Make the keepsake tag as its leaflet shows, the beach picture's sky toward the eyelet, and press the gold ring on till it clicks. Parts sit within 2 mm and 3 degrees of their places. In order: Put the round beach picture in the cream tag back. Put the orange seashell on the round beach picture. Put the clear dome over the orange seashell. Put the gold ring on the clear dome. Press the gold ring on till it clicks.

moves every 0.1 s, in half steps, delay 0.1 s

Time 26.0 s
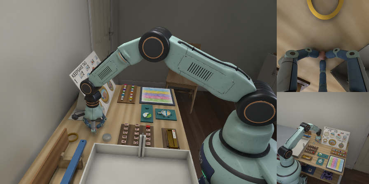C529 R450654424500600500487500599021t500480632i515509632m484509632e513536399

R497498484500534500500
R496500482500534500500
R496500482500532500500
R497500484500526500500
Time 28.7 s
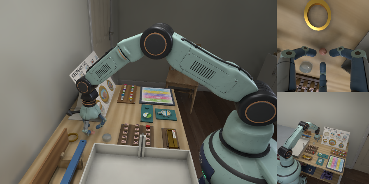C529 R448648418500600500515500599038t500473632i523513632m476514632e514533395

R493492490500444500500
R491492491500442500500
R491494491500440500500
R492496493500440500500
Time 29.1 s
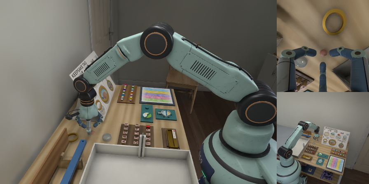C529 R446646416500600500473500596038t500473632i523513632m476514632e514532394

R490496493500440500500
R491496495500440500500
R494496496500440500500
R495498498500440500500
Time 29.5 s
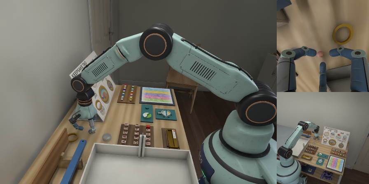C529 R444646414500600500433500574038t500473632i523513632m476514632e513533393

R493498499500438500500
R492498502500440500500
R495498503502440499500
R495498503502440499500
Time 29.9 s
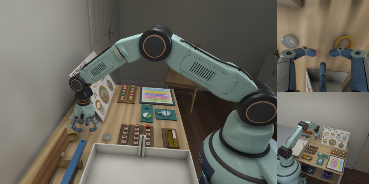C529 R443645414500600500407500536038t500473632i523513632m476514632e513534393

R493498503500440500500
R494500505500438500500
R494500507500438500500
R493498510500440500500
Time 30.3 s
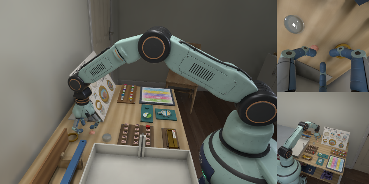C529 R441645415500600500400500490038t500473632i523513632m476514632e512535394

R494500511500440500500
R496502511500440500500
R496500511500442500500
R496500511500450500500
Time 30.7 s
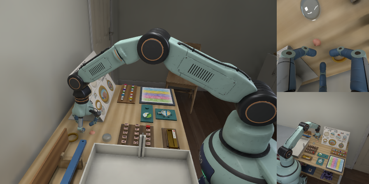C529 R440645418500600500415500447038t500473632i523513632m476514632e512537395

R496500511501458502500
R497500508501468502500
R498500505500478500500
hold
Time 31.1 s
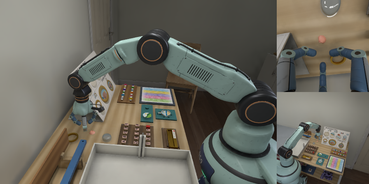C529 R440645419500600500434500425038t500473632i523513632m476514632e512538396

R500500500500498500500
hold
R500500500
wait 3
R511500499
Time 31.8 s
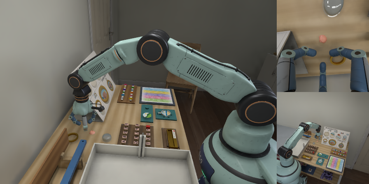C529 R439645420500600500436500423038t500473632i523513632m476514632e511538396

R522502496500498500500
R532508494
R539520493
R527534496
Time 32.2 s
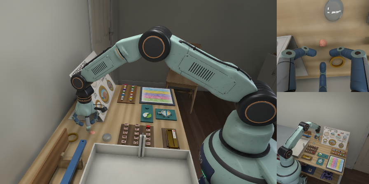C529 R444646419500600500437500423038t500473632i523513632m476514632e513534396

R514544498499498498500
R504540500
R500528500
R500516500
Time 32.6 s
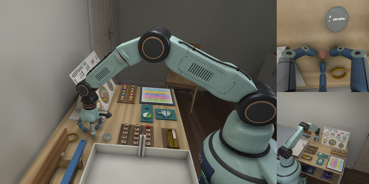C529 R448654418500600499437500422038t500473632i523513632m476514632e512536396

Ri500500501m500500501
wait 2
Rt500500502
Rm500500502
Ri500500502
R500508500500500500500t500499502
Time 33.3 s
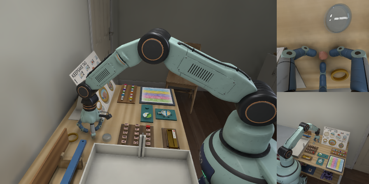C529 R448655418500600500437500422038t500473632i523513632m477514632e512537396

Rt500504501i496498501m504497501
hold
Rt500504500i496498500m504497500
Rt500503500i496498500m504498500
Ri496498500m504498500
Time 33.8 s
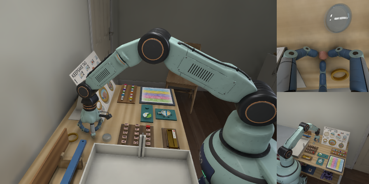C529 R448655418500600500437500422030t500477632i520511632m481511632e512537396

Rt500503501i496498501m504498501
Rt500503501i497498501m504498501
Rt500503501i497498501m504498501
Rt500500499i498499499m502499499
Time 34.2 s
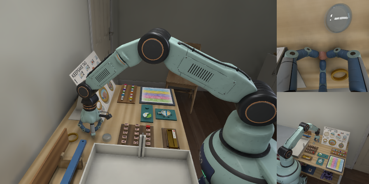C529 R448655419500600500437500422022t500480632i516509632m484509633e512537396

Rt500502498i496497497m504497497
hold
Ri496498498m504498498
R502508499
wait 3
R502494499
